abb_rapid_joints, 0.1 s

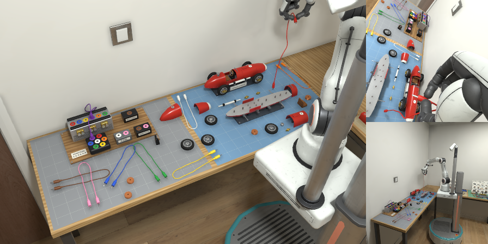R joints 42 14 86 -114 -104 102, 509 -257 402, 4 -10 -99, 45 89 -7, 0, tips 25 52 155, 26 78 157, 9 64 89, -14 61 79, -31 59 73. Torso joints 579. Base. Camera -426 862 1269, 58 -37 -73, -54 -84 -1
MoveAbsJ [42.2,13.7,86.0,-114.5,-104.1,101.8], vmax, fine, tool0;
g_MoveTo 0.0;
Set_thumb [25.0,52.2,154.8];
Set_index [26.1,77.5,156.8];
Set_middle [9.5,63.6,89.1];
Set_ring [-14.4,61.1,79.4];
Set_little [-31.2,59.5,72.5];
Set_torso [579.2];
Set_base [0.0,0.0,0.0];

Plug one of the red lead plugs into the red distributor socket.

MoveAbsJ [41.6,8.2,86.7,-113.9,-104.8,101.8], vmax, fine, tool0;
Set_thumb [25.8,61.4,150.5];
Set_index [28.2,69.1,151.9];
Set_middle [9.4,63.7,89.0];
Set_ring [-15.0,61.1,79.6];
Set_little [-30.5,59.4,72.7];
Set_base [-0.1,0.1,0.0];
